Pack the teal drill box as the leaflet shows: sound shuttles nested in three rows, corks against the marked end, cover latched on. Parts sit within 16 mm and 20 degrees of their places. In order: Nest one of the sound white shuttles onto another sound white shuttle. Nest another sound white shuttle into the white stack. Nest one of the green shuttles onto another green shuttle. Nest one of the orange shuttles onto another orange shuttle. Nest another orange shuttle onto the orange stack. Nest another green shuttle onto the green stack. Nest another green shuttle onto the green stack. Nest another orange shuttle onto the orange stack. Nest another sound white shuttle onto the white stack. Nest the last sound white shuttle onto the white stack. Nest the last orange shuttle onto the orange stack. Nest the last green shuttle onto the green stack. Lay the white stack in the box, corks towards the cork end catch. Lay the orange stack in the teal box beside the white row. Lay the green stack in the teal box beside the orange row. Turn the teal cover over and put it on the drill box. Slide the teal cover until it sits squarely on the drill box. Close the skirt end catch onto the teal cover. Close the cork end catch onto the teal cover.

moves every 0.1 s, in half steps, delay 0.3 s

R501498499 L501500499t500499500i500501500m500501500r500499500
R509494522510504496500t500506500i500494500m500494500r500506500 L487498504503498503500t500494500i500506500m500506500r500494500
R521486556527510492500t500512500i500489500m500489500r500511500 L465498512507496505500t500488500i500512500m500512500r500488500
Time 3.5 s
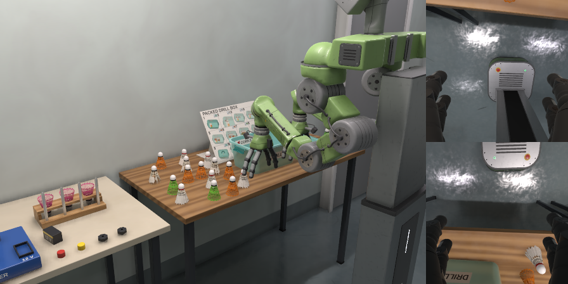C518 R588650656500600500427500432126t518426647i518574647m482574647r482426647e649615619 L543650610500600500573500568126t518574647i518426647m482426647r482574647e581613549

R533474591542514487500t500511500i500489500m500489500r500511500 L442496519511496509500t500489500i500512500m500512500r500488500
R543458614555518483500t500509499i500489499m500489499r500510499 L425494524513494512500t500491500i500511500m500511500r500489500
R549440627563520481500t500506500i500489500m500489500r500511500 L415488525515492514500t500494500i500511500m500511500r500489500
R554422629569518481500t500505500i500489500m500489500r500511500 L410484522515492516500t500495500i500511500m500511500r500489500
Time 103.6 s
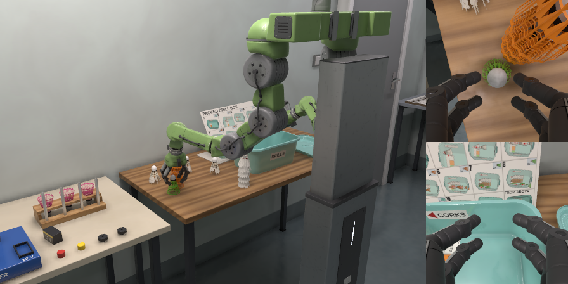C518 R578649758446560559577507564042t518471647i518529647m482529646r482471647e615615644 L451679648489596525591500542042t518529647i518471647m482472646r482528646e518615583

Lt500491499i500509499m500508500r500492500
Lt500487500i500512500m500511500r500488500
Lt500489500i500511500m500511500r500488500
Lt500498499i500503499m500504499r500496499
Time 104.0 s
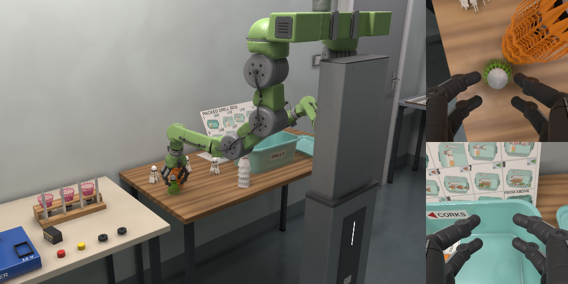C518 R578649758445560559577507564042t518471647i518529647m482529646r482471647e615615644 L451679648488596525591500542041t518528647i518471647m482472646r482528646e518615583

Lt500496497i500508496m500507497r500493497
Lt500491496i500515494m500512495r500489495
Lt500489496i500515495m500513495r500488495
R500496497 L501496499r500491497
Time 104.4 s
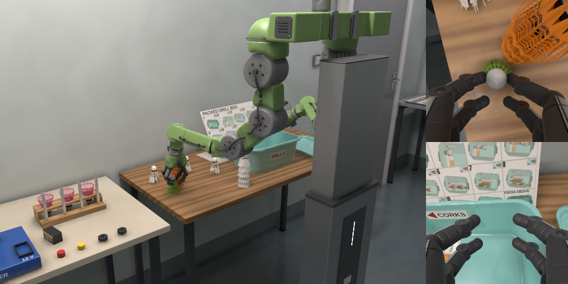C518 R578649758445560559577507564042t518471647i518529647m482529646r482471647e615615644 L451679648488596525591500542022t518518647i518480647m482483646r482516646e518615583

R503486495496504496500 L501482499t500489496i500515495
R505474490491510492500 L506466497m500503499
R504462486487516488500 L523456498
R504458483484518485500 L548456500500498500500
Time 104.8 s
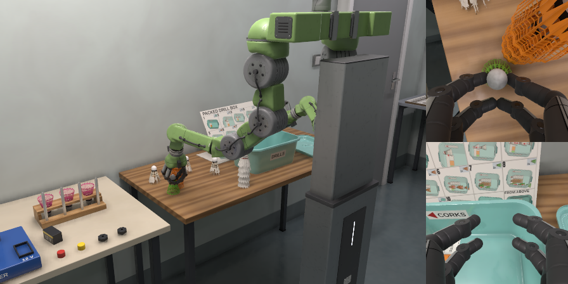C518 R578649758445560559577507564042t518471647i518529647m482529646r482471647e615615644 L451679648488596525591500543019t518517646i518482646m482494642r482507642e518615583

R505452482483520483500 L574456499
R507452483481520485500 L591458500500498500500
R508456485482518486500 L598458501499496499500
R506462486485516486500 L598458504
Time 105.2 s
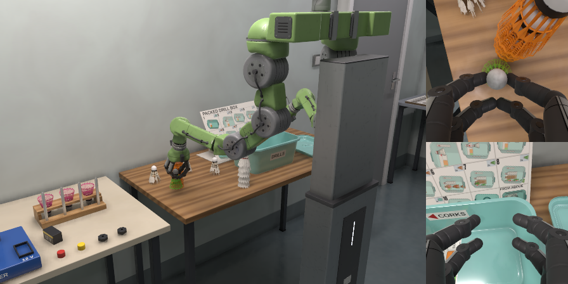C518 R579642755457569558583506555042t518471647i518529647m482529646r482471647e614612643 L456671648488596525590500543019t518517646i518482646m482493642r482506642e521614581

R503470489487514488500 L596456508500496497500
R500474492489510491500 L594452512
R502486493 L588448521501496499500
R502494496499502499500 L583442530500496500500
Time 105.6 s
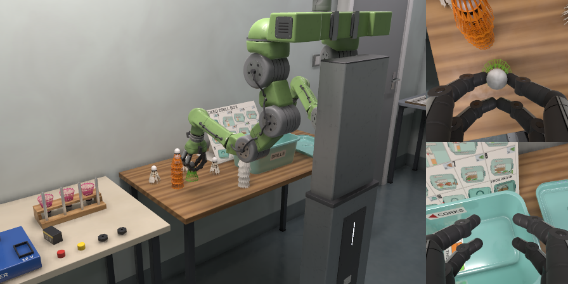C518 R581634752472579554590503543042t518471647i518529647m482529646r482471647e612607646 L475662649487596524589501545019t518517646i518482646m482493642r482506642e532615575

L571438544499496499500
L556434557
L537434572500496497500
L518434580
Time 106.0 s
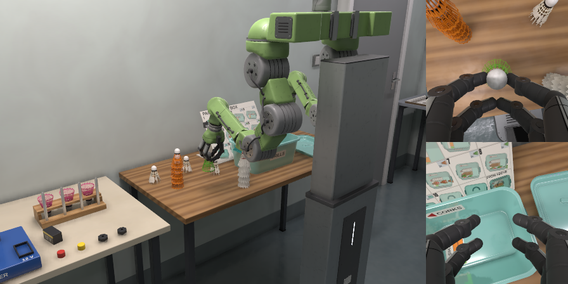C518 R581631751478583551592501538042t518471647i518529647m482529646r482471647e611604648 L494652653486596524588501548019t518517646i518482646m482493642r482506642e536613571

L499438584501496499500
L487440584
L473446583500496500500
L464450583
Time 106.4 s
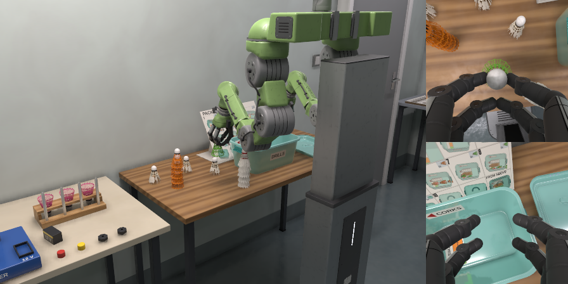C518 R581631751478583551592501538042t518471647i518529647m482529646r482471647e611604648 L502638667486596524587500550019t518517646i518482646m482493642r482506642e533607584

L457454584503496500500
L454456581
L455460572503496500500
L461466562
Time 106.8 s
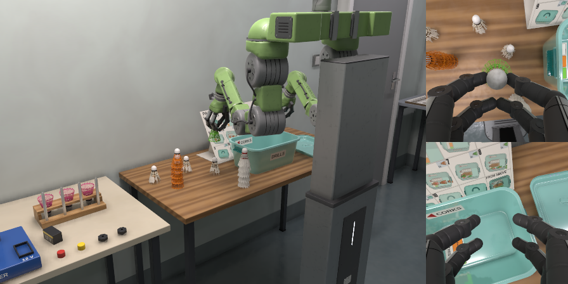C518 R581631751478583551592501538042t518471647i518529647m482529646r482471647e611604648 L497627686486596522585500552019t518517646i518482646m482493642r482506642e527597604

L469472549
L477478537
L488488519
L493496504501498501500
